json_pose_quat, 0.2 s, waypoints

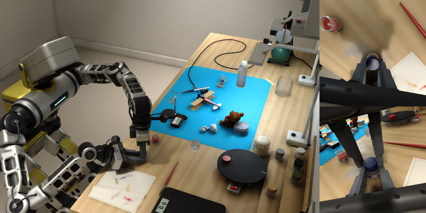R 514 -65 14, 71 60 -37, 65 -76 0, 29. L 520 -60 44, 0 0 -100, 50 -86 0, 30. Camera 972 -964 935, -32 76 -56, 92 39 1
{"right": {"position": [0.514, -0.065, 0.014], "rotation": [0.193, -0.776, -0.285, -0.528], "gripper": 0.029}, "left": {"position": [0.520, -0.060, 0.044], "rotation": [0.000, 0.966, 0.260, 0.001], "gripper": 0.030}}

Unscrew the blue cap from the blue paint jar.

{"right": {"position": [0.515, -0.066, 0.012], "rotation": [0.191, -0.778, -0.284, -0.527], "gripper": 0.000}, "left": {"rotation": [0.000, 0.967, 0.256, 0.001], "gripper": 0.045}}
